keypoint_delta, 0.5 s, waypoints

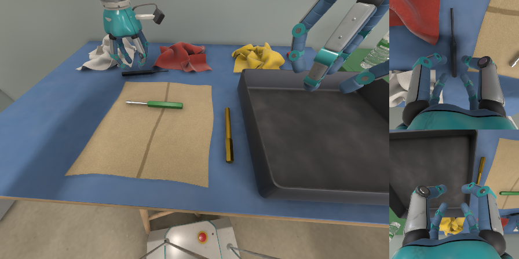R 163 101 171, 0 100 0, -64 0 77, 42, tips 0 -28 123, 28 0 123, 0 28 123, -28 0 123. L -172 214 415, -1 100 0, 78 1 -62, 40, tips 0 27 124, 27 0 123, 0 -27 123, -27 0 123. Base. Head -9 52. Camera 254, 0 79 62, 100 0 0

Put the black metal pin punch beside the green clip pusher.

R500500500497500503503500496t500500500i500500500m500500500r500500500 L501529501502499501499499498t500500500i500500500m500500500r500500500 B500500500
